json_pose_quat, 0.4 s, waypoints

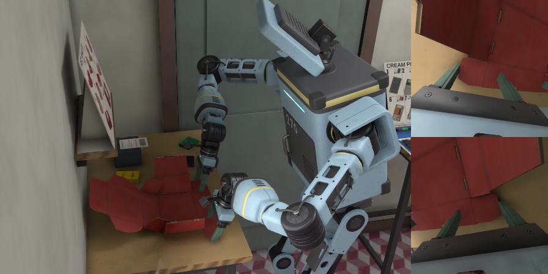R 411 -144 24, 31 16 -94, -7 -98 -19, 86. L 426 109 25, 29 -21 -93, -6 -98 21, 86. Base. Camera 753 1320 1089, -21 -84 -50, -97 24 0
{"right": {"position": [0.411, -0.144, 0.024], "rotation": [0.091, -0.983, 0.050, -0.154], "gripper": 0.086}, "left": {"position": [0.426, 0.109, 0.025], "rotation": [0.107, 0.983, -0.013, 0.148], "gripper": 0.086}, "base": [0.000, 0.000, 0.000]}

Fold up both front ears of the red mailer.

{"right": {"position": [0.412, -0.133, 0.056], "rotation": [0.174, -0.971, 0.059, -0.154], "gripper": 0.084}, "left": {"position": [0.425, 0.097, 0.057], "rotation": [0.189, 0.971, -0.003, 0.143], "gripper": 0.084}}
